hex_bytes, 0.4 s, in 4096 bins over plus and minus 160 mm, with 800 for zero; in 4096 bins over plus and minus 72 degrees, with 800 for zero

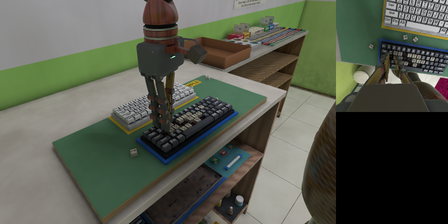R -17 272 394, 0 100 0, 58 0 81, 17. Camera 364, -2 54 84, 100 3 0

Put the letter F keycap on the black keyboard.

9605518187FC7F641AD55
